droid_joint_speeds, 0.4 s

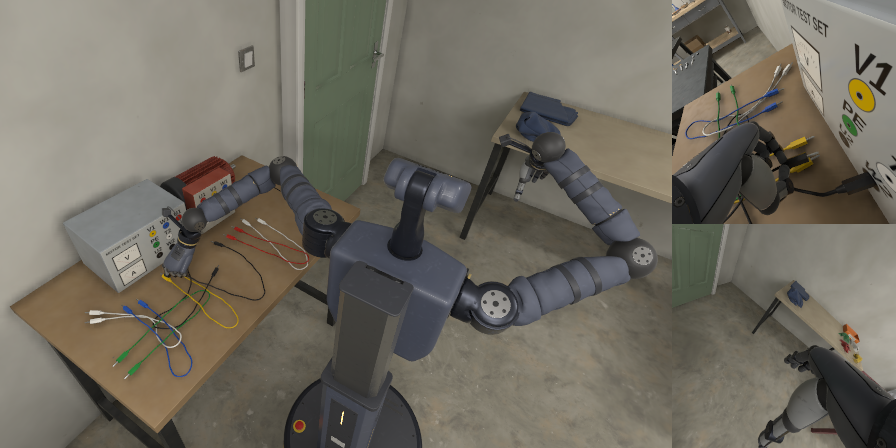R joints 118 47 -78 107 -94 97 -121, 506 -186 396, 0 0 -100, 100 0 0, 96, tips 15 -12 123, 21 106 124, 4 106 125, -13 107 122, -28 104 102. L joints 84 50 110 106 -83 -49 27, -65 680 35, 21 19 -96, 98 -2 21, 0, tips 17 -37 106, 19 -53 108, 6 -45 63, -10 -43 56, -22 -42 51. Torso joints 662. Base. Camera -623 -150 1107, 66 32 -68, 49 -87 7

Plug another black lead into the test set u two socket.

[0.00, 0.00, 0.00, 0.00, 0.00, 0.00, 0.00, 0.00, 0.000, 0.000, 0.000, 0.000, 0.000, 0.000, 0.000, 0.000, 0.000, 0.000, 0.000, 0.000, 0.000, 0.000, 0.000, -0.08, 0.06, -0.01, -0.30, -0.29, -0.07, 0.47, 1.00, 0.000, 0.000, 0.000, 0.000, 0.000, 0.000, 0.000, 0.000, 0.000, 0.000, 0.000, 0.000, 0.000, 0.000, 0.000, 0.000, 0.000, 0.000, 0.000]
